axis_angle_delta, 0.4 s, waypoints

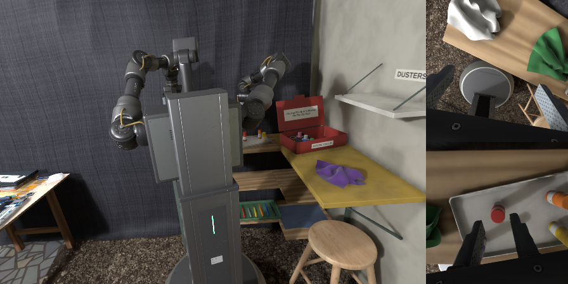R 512 -403 107, 14 0 -99, -3 -100 0, 35. L 553 25 295, 0 0 -100, 0 -100 0, 110. Base. Camera -802 112 548, 91 -20 -36, -25 -97 -8

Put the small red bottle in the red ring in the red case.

right position: 0.0 0.0 -4.3
left position: 0.0 0.0 0.0
base: 0.0 0.0 0.0
